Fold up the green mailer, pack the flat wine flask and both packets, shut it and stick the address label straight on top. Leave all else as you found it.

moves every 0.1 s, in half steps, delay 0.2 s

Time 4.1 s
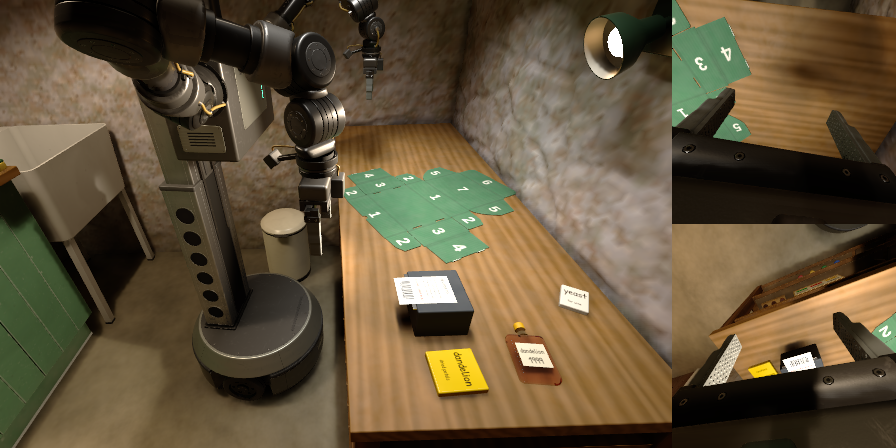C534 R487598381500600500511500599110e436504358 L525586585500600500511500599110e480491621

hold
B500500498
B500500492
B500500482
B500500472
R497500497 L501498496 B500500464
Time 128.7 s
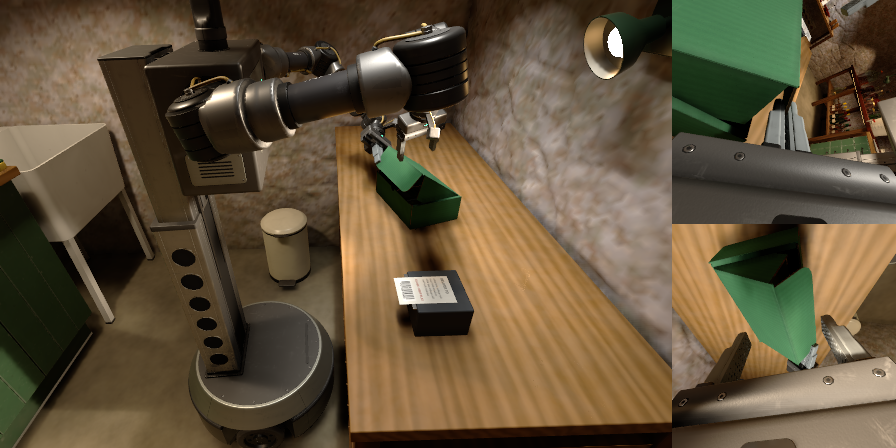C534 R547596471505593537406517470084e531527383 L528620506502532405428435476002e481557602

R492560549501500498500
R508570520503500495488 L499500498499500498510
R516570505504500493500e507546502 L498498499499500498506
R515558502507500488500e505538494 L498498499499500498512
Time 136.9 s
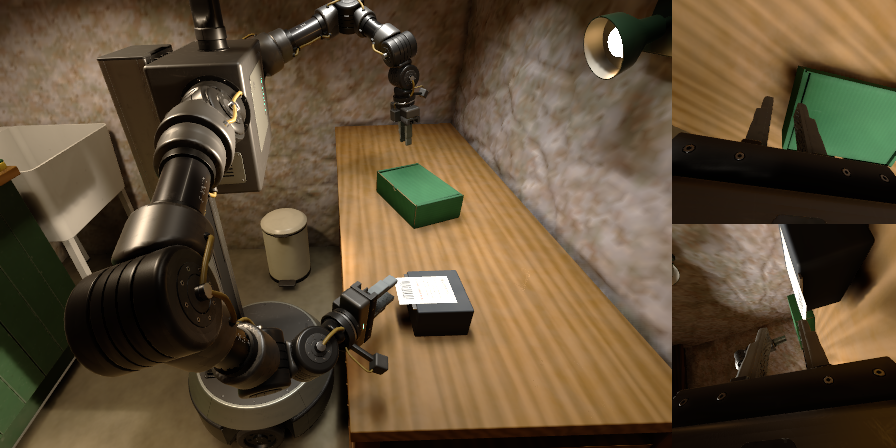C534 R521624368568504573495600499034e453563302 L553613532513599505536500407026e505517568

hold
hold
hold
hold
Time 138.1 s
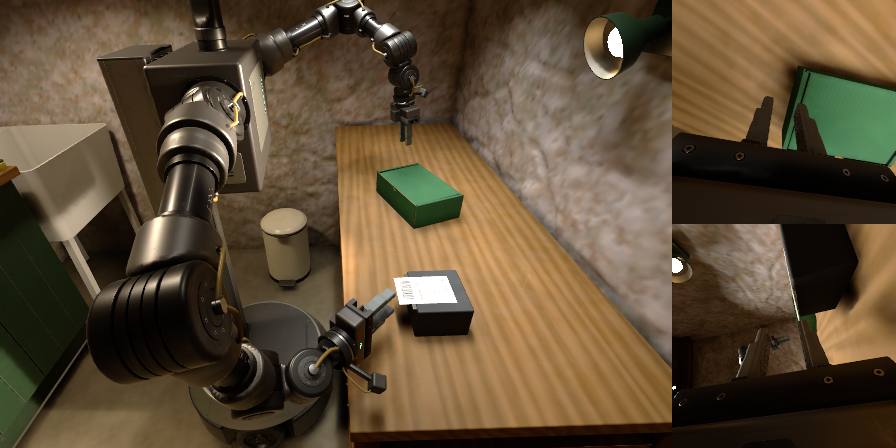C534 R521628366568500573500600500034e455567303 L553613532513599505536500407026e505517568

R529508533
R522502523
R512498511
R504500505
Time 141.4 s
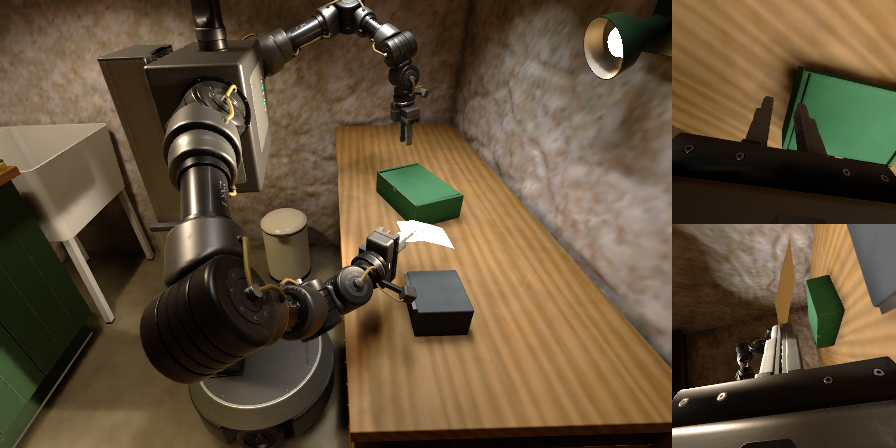C534 R534611402562500578500600501000e464569305 L553613532513599505536500407026e505517568

R521500623499490502500
R521500621501490502500
R520500619500488500500e582544569
R520500619498488501500e582538577
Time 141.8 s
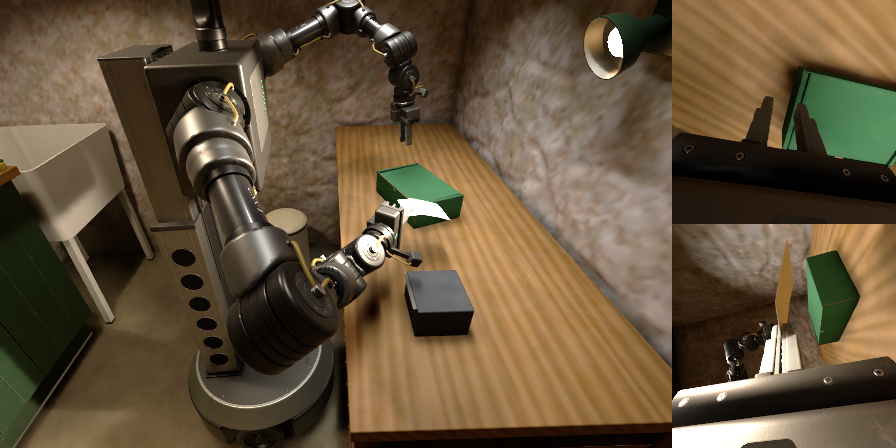C534 R538611427556501583499600500000e480580315 L553613532513599505536500407026e505517568

R521498621499490502500e582534582
R521498621499490502500e575534588
R521500621501490502500e572528593
R521500621500490500500
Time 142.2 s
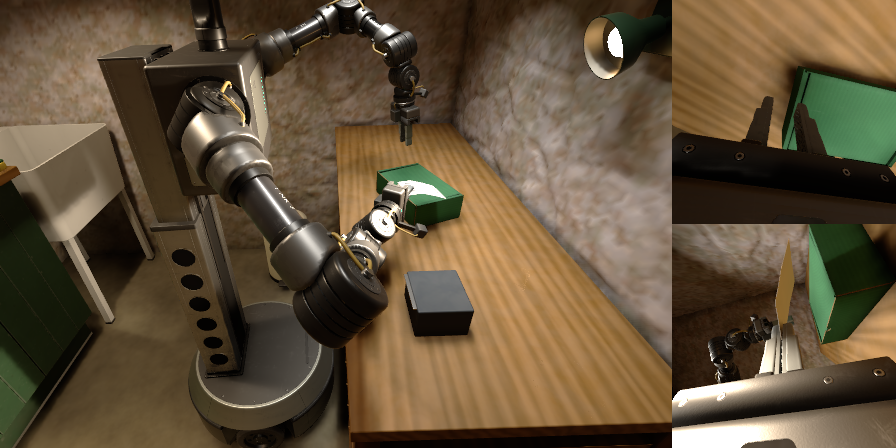C534 R542611451550501587498600500000e496588330 L553613532513599505536500407026e505517568

R521500621498490501500
R520498619498490501500
R518498614499490502500e551504597
R510500574501492502500
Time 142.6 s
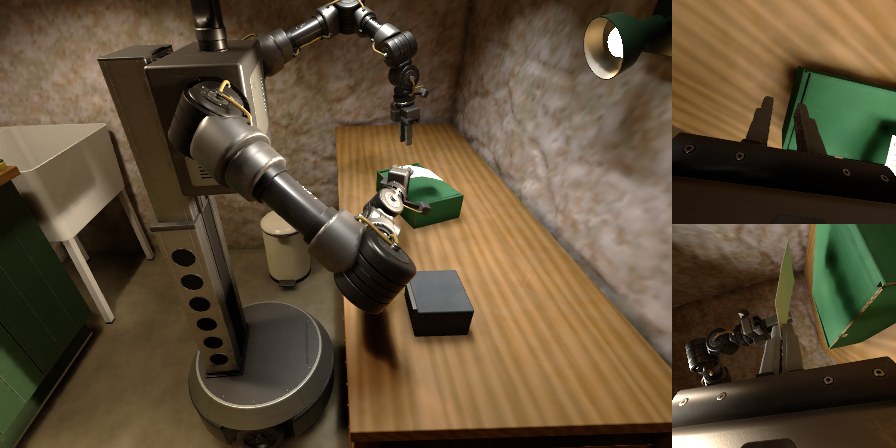C534 R547611475543502590498600499000e510593349 L553613532513599505536500407026e505517568

hold
hold
R498500494
hold
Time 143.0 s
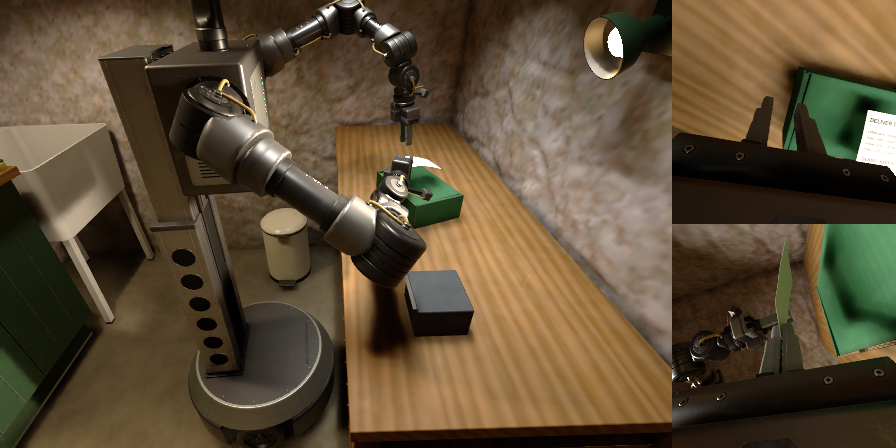C534 R549610488539502592497600499000e516594363 L553613532513599505536500407026e505517568

hold
hold
R500500500
R500500500
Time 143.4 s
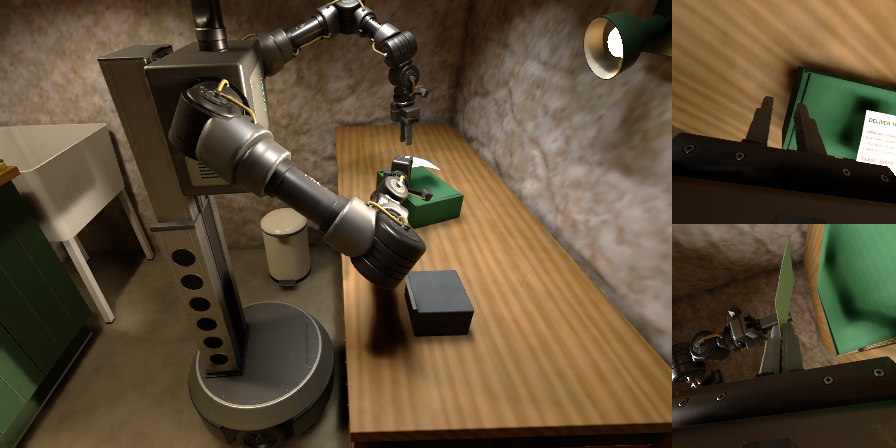C534 R549611488539502592497600499000e516594362 L553613532513599505536500407026e505517568

hold
hold
R500522500499500502500 L518508455
R502544499497500503500 L535516410
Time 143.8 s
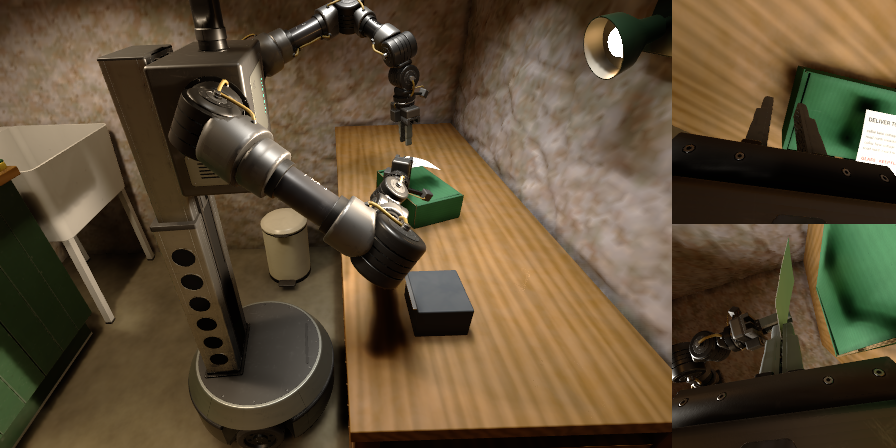C534 R549611488539502592497600499000e516594363 L553613532513599505536500407026e505517568

R501560498497500505500 L547522379
R503556495497500505500 L549522380502498499500e547524387
R499548498495500512500 L540532393e538526392
R501532502493502519500 L532544413
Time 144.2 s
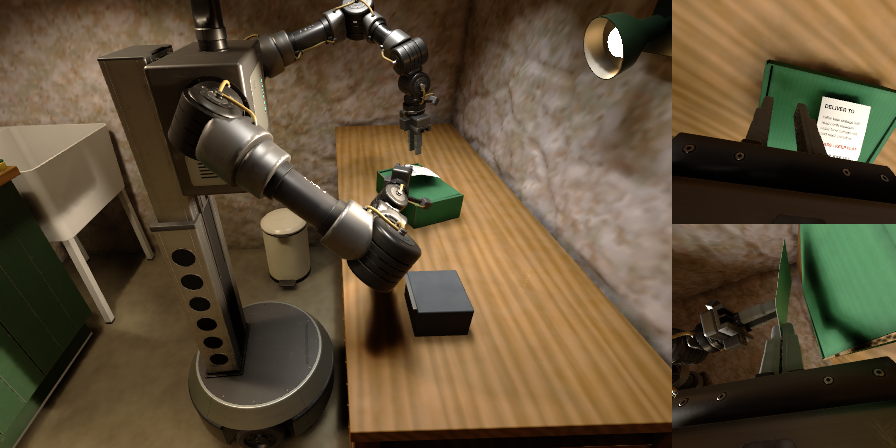C534 R549619488539504592494600498000e515597364 L560616515512599505536500407026e512520556

R499520502491502524500 L524554436
R501512502489500524500 L519556454
R502506499493500517500 L511548476
L503534491
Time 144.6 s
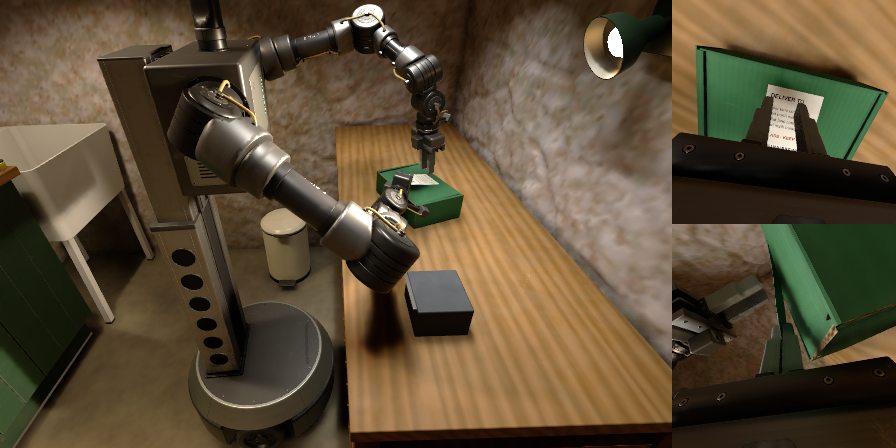C534 R549625488539514591482598493000e515598364 L566625499512599506537501407026e519527536

R498502501499500502500 L498518501
R498498501 L498508501
L498508501
hold
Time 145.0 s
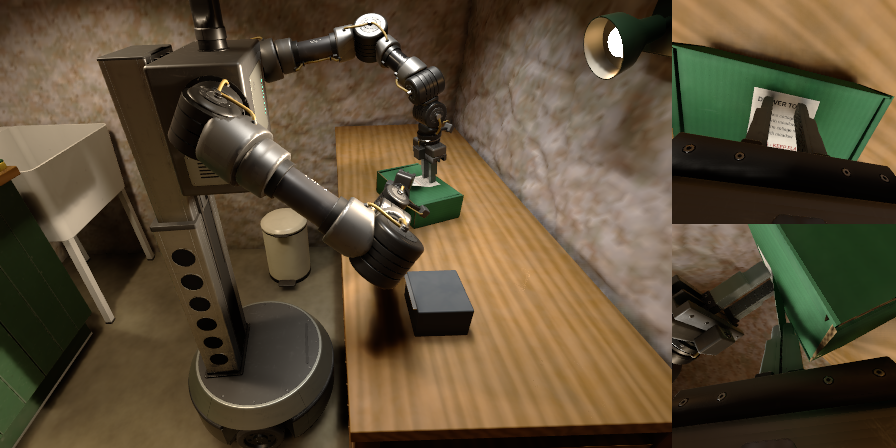C534 R549626488538518591476597491000e516596364 L567630497513599505537500407026e520533533

hold
R500496500500500500510 L500510500
R500492500500498500514
R497488497 L500510500500500500500
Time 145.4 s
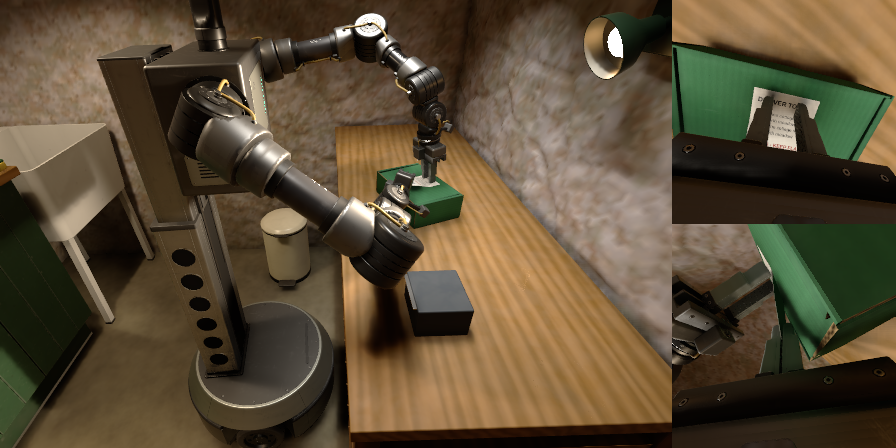C534 R549626488538518591476597490000e516596364 L567630497513599505537500407026e520533533

R495488489
R486488469e494486468
R482484449502498499505e489480449 L500508500
R490480432503488497500 L498498501
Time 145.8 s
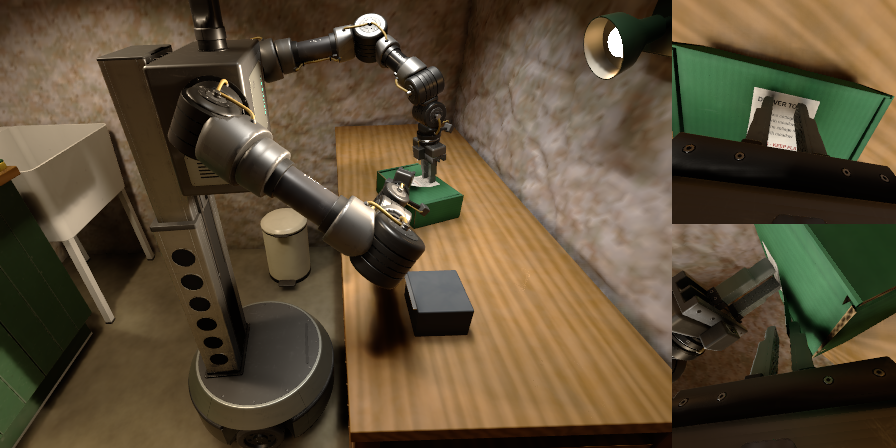C534 R548624486537518591476597490014e516594363 L567630497513599505537500407026e520533533

R504470425506476494510 L493486498
R522460420510460491500 L469486489
R531454417513448488510 L444496480
R538450413517444486500 L449514482
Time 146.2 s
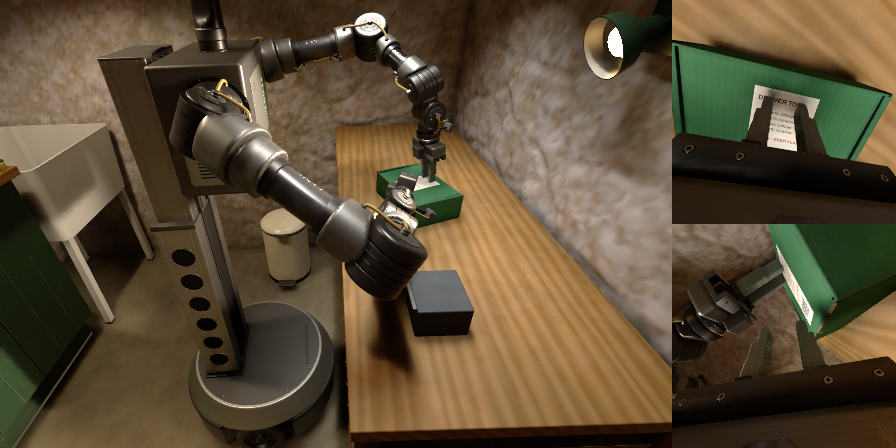C534 R547619473528515595480597491029e514588351 L566629496513599505537500407026e520532533

R541450410515446489510 L474522491
R548452412512454498500 L495518497
R555452414507462504511
R559456419503468510500 L498498499
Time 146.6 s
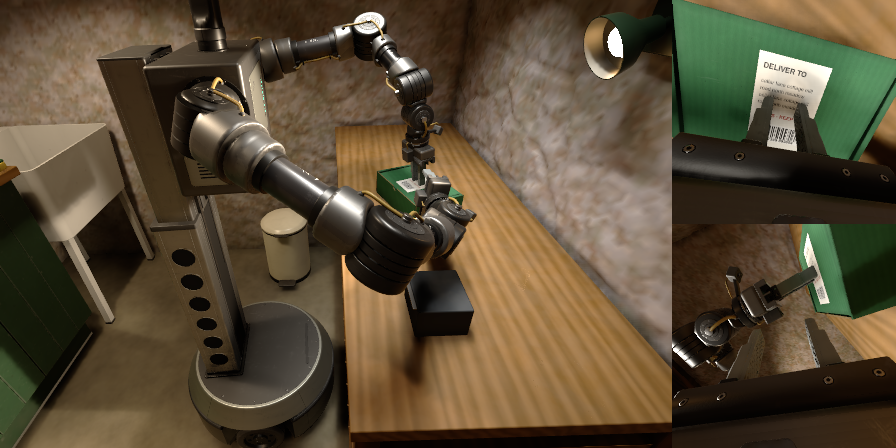C534 R554609456493504600490599495049e514578344 L558630493514599505537500407026e520532535

R558456424499472511500 L493486498
R540470452499482509500 L469486489
R515486481 L444496480e498486499
L448512480
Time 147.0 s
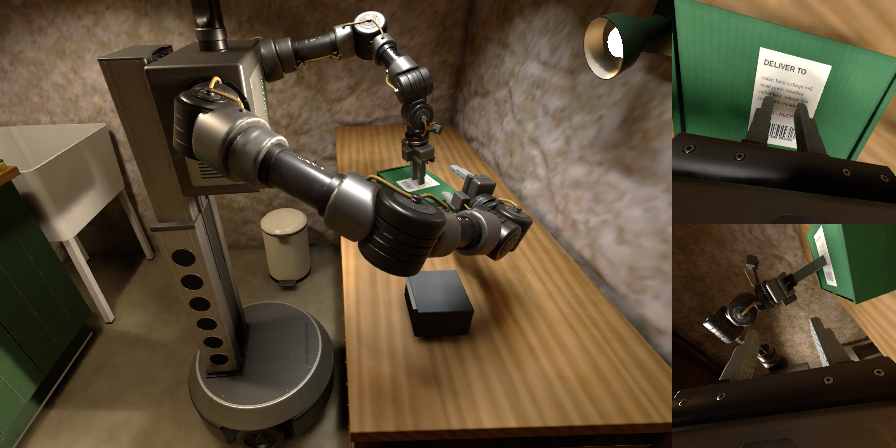C534 R565601439473501596485599494060e518573347 L557629493513599505537500407026e520531535

L474520489
L493520496
L500504500
L497474505
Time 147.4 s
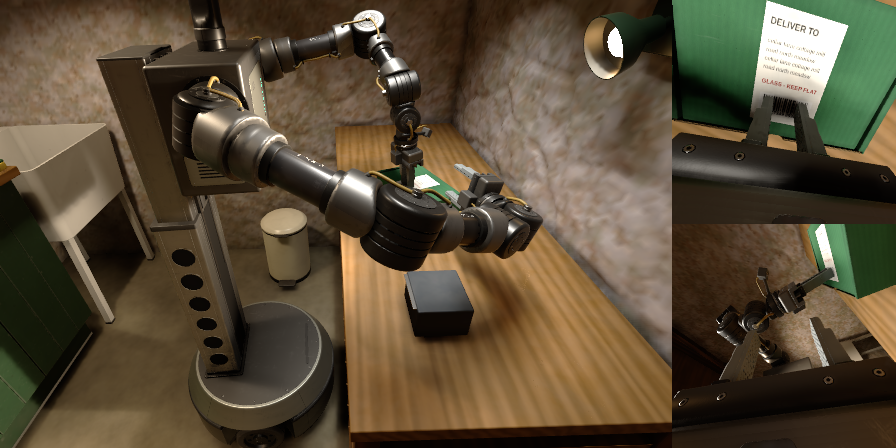C534 R566600439471501596484599494060e519572349 L549631490513599505537500407026e520531534

L492440515498500501509
L475422549494500495500
L455432585493500492517
L443442607491500492500e446450636
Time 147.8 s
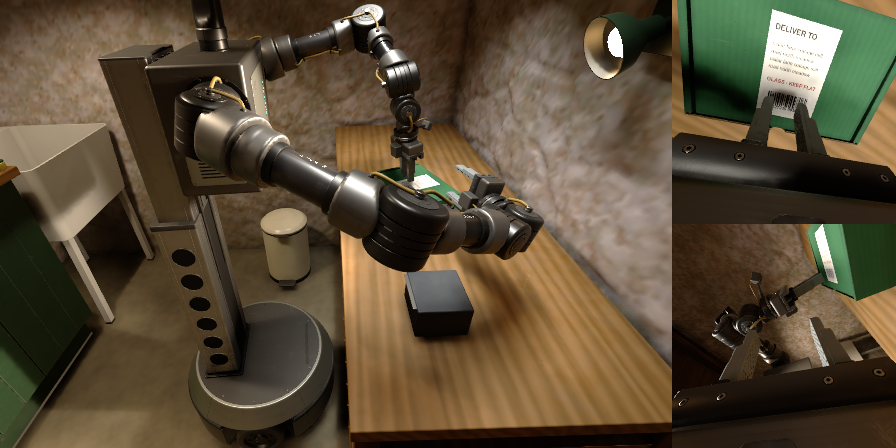C534 R566600439471501596484599494060e519572349 L548623491513599504537499407030e519527537

L442444612489500493508e432456638
L444446609489500493500e419464638
L442444610491500492509
L440444612491498492500
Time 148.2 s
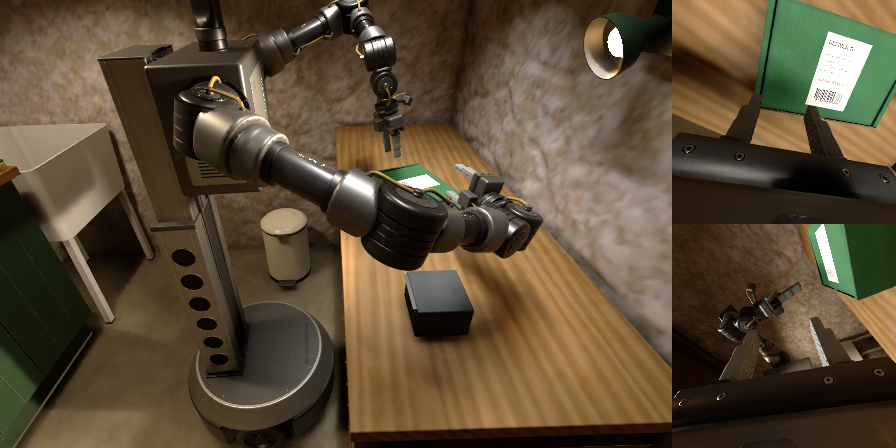C534 R566600439471501596484599494060e519572349 L537611512520598498537491407051e508517561

L444448605491498492500
L463468570494500495500
hold
hold
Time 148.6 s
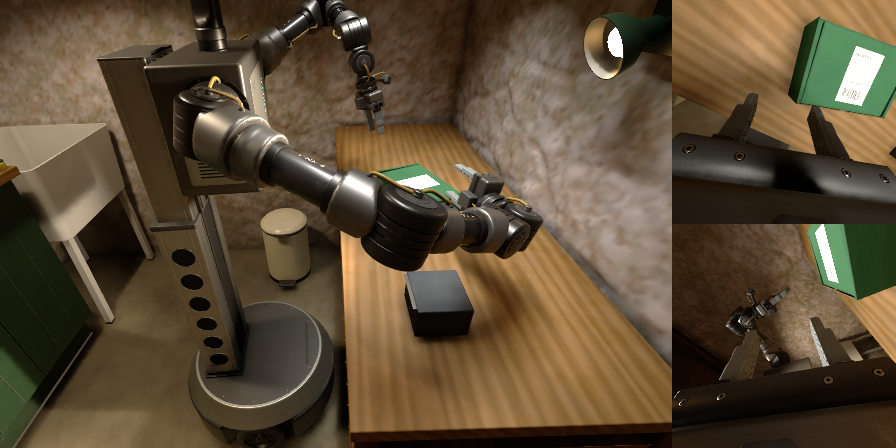C534 R566600439471501596484599494060e519572349 L526601533526596492536483409060e488514588

L505500494
hold
R499498502
hold
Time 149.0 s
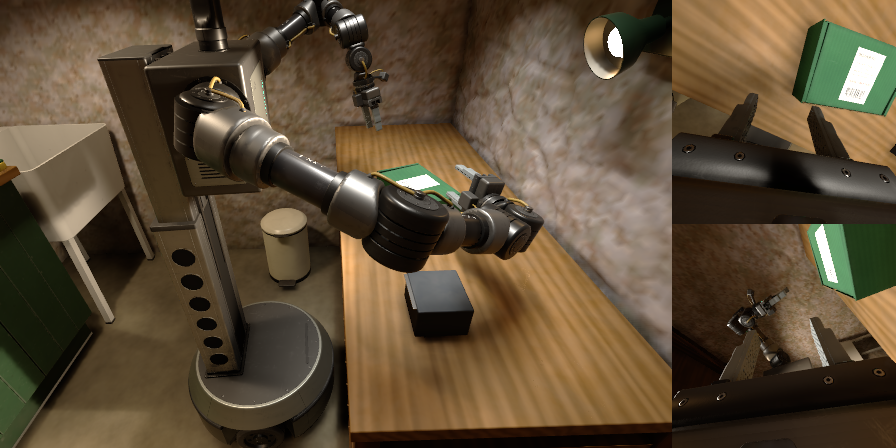C534 R566600438471501596484599494060e519572349 L526600534525596492536483408060e484514592

L499500504
L499500502
hold
hold
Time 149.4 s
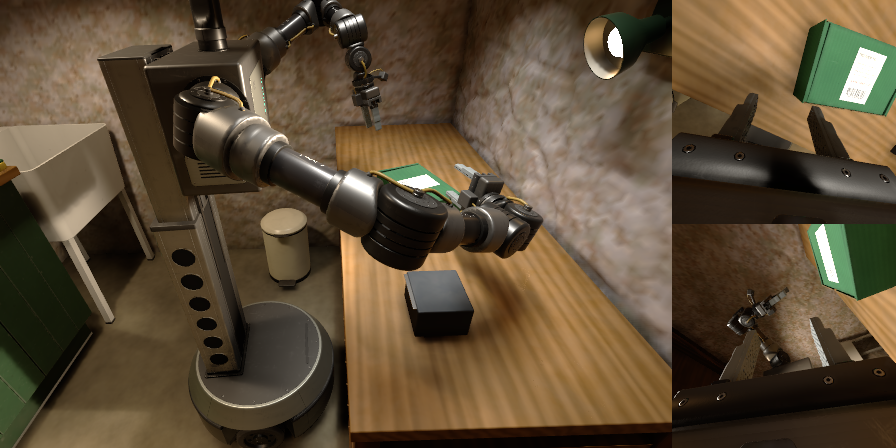C534 R566600439471501596484599494060e519572349 L525600535525596492536483408060e483514592

hold
hold
hold
hold
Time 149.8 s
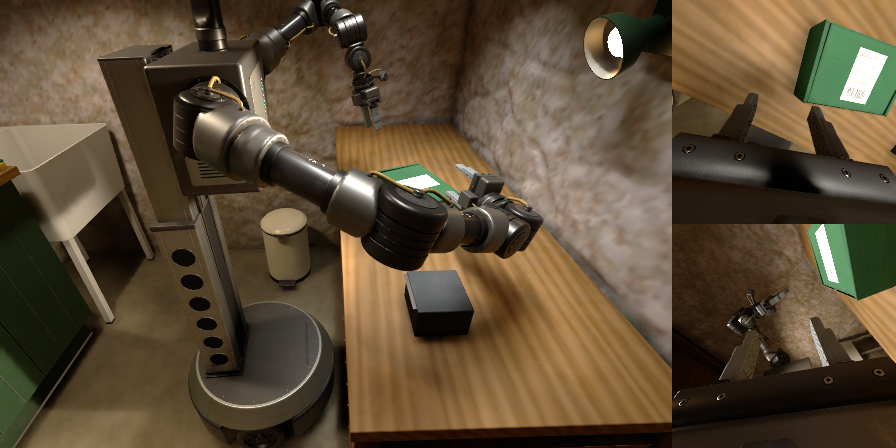C534 R566600439471501596484599494060e519572349 L525600535525596492536483408060e483514592

hold
hold
hold
hold
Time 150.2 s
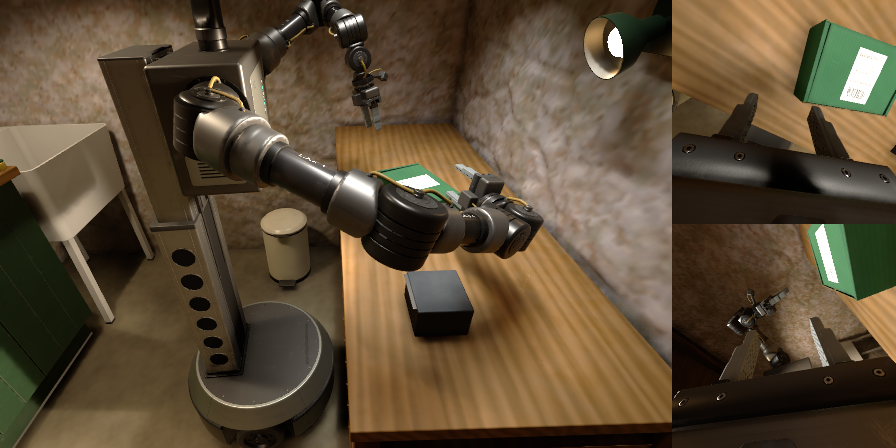C534 R566600439471501596484599494060e519572349 L525600535525596492536483408060e483514592

hold
hold
hold
hold
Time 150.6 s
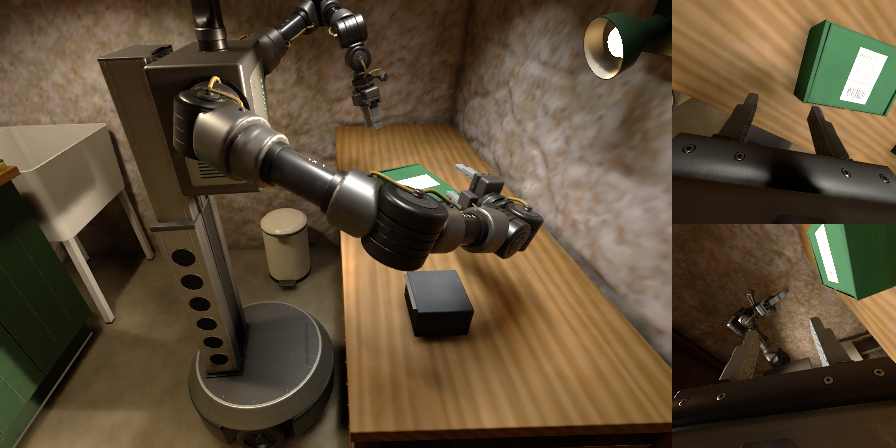C534 R566600439471501596484599494060e519572349 L525600535525596492536483408060e483514592

done
